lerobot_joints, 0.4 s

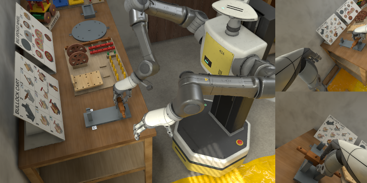R joints 117 41 -114 116 57 -70 125, 675 -37 84, 20 -4 -98, 95 -24 20, 6, tips 16 35 134, 17 66 135, 7 48 68, -11 47 60. L joints -52 146 70 78 128 -59 -4, 688 321 293, 0 0 -100, -86 52 0, 104, tips 9 10 133, 25 -112 135, 7 -113 135, -11 -113 131. Torso joints 542. Base. Camera 996 826 1174, -29 -60 -74, -88 47 -3
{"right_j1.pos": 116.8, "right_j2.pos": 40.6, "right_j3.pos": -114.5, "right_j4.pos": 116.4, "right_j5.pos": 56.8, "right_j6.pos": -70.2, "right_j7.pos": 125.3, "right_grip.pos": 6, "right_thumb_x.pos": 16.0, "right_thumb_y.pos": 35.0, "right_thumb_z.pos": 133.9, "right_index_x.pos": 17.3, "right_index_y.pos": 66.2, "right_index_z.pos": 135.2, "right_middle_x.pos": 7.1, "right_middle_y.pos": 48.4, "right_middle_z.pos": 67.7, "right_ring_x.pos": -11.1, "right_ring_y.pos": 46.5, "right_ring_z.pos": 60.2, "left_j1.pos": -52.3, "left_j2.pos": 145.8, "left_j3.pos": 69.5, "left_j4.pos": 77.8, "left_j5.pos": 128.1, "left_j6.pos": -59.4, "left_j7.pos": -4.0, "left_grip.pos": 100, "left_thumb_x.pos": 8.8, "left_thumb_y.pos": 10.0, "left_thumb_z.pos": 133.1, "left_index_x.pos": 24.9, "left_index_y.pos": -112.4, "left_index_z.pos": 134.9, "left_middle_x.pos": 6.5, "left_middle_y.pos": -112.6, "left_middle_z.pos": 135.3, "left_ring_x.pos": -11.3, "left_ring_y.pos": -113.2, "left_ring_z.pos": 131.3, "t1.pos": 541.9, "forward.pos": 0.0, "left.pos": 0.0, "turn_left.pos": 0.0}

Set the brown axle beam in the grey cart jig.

{"right_j1.pos": 116.2, "right_j2.pos": 40.9, "right_j3.pos": -113.3, "right_j4.pos": 113.7, "right_j5.pos": 62.7, "right_j6.pos": -66.7, "right_j7.pos": 120.5, "right_grip.pos": 0, "right_thumb_x.pos": 20.7, "right_thumb_y.pos": 73.5, "right_thumb_z.pos": 115.3, "right_index_x.pos": 24.0, "right_index_y.pos": 29.0, "right_index_z.pos": 115.2, "right_middle_x.pos": 7.1, "right_middle_y.pos": 48.4, "right_middle_z.pos": 67.6, "right_ring_x.pos": -11.1, "right_ring_y.pos": 45.7, "right_ring_z.pos": 60.8, "left_j1.pos": -52.4, "left_j2.pos": 145.8, "left_j3.pos": 69.5, "left_j4.pos": 77.9, "left_j5.pos": 128.0, "left_j6.pos": -59.4, "left_j7.pos": -4.0, "left_grip.pos": 100, "left_thumb_x.pos": 8.8, "left_thumb_y.pos": 10.0, "left_thumb_z.pos": 133.1, "left_index_x.pos": 24.9, "left_index_y.pos": -112.4, "left_index_z.pos": 134.9, "left_middle_x.pos": 6.5, "left_middle_y.pos": -112.6, "left_middle_z.pos": 135.3, "left_ring_x.pos": -11.3, "left_ring_y.pos": -113.2, "left_ring_z.pos": 131.3, "t1.pos": 542.3, "forward.pos": -0.1, "left.pos": 0.1, "turn_left.pos": 0.0}
